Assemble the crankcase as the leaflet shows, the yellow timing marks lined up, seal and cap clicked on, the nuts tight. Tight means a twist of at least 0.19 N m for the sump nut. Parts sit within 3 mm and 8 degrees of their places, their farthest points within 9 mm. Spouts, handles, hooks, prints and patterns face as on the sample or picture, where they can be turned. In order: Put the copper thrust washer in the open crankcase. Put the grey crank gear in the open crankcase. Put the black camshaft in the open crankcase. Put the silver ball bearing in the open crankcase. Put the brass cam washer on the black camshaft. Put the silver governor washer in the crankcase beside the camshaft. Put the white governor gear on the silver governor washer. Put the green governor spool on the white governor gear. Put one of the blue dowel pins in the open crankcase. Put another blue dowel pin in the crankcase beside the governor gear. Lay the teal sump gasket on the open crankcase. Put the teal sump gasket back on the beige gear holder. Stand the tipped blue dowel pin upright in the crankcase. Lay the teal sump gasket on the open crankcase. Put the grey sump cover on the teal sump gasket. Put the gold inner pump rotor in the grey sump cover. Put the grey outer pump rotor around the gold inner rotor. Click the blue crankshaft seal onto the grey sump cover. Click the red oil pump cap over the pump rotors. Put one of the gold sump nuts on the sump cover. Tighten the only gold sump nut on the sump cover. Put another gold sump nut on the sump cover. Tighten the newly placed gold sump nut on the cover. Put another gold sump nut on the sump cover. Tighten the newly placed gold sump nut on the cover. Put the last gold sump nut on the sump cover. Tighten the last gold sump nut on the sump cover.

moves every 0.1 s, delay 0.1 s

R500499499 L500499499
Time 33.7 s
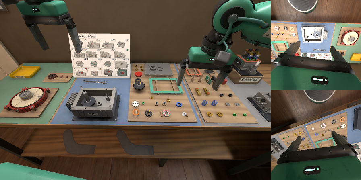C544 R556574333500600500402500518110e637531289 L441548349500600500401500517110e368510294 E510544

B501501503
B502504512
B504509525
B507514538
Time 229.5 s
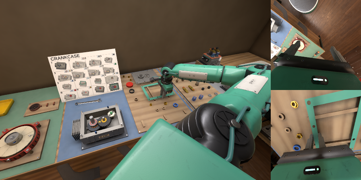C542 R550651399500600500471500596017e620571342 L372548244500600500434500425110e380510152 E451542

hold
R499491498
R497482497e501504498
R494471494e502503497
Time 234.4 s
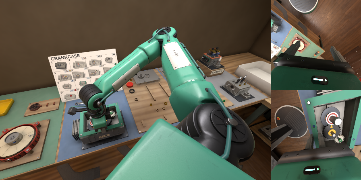C542 R465633327500600500471500596017e534551383 L372548244500600500434500425110e381510152 E451542

R501507500
R501503500
hold
hold
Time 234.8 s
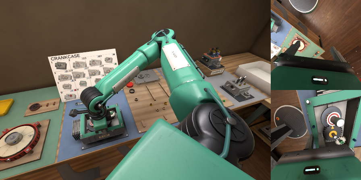C542 R465635327500600500471500596017e534552383 L372548244500600500434500425110e381510152 E451542

hold
R501501500500501500540
R501501500500501500540
R501501500500500500540
R501500499501500500522
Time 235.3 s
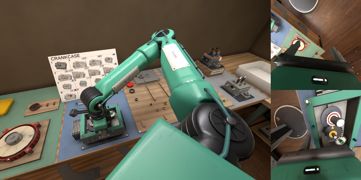C542 R465636327501600500471501596057e534553383 L372548244500600500434500425110e381510152 E451542

R501499499
hold
hold
hold
R501492501e502493500
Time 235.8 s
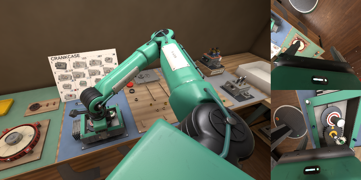C542 R465635327501600500471500596060e533552383 L372548244500600500434500425110e381510152 E451542

R502483503500501500500e507489500
R504473507500505500500e514486499
R507468512500510500500e522486499
R510472523500513501500e534490499
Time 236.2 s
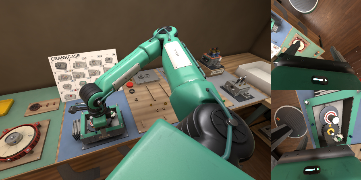C542 R466628329501600500476500597060e539547383 L372548244500600500434500425110e381510152 E451542

R515481534500515500500
R519493544500516500500
R520500548500516500500
R520506549500517500500
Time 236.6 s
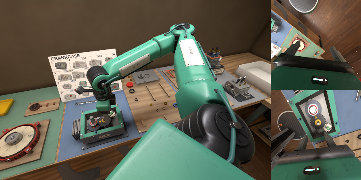C542 R471621342500600500495500600060e553547382 L372548244500600500434500425110e381510152 E451542

R520508549500518500500e537510493
R520509549501517500500e531506492
R520508549501517500500
R520508549501517500500
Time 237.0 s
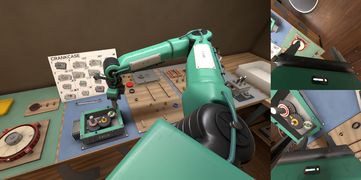C542 R479624363500600500520500598060e569551379 L372548244500600500434500425110e380510152 E451542

R520508549500517500500
R520509549500517500500
R520509549501517500500
R520508549501517500500e507502497
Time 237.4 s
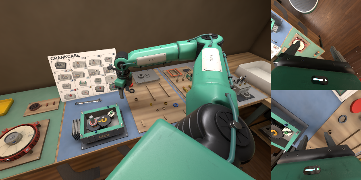C542 R489628386500600499546501589060e580556375 L372547244500600500434500425110e380510152 E451542

R520508548501517500500
R520508549501517500500
R520509549501517500500
R520508549500517500500
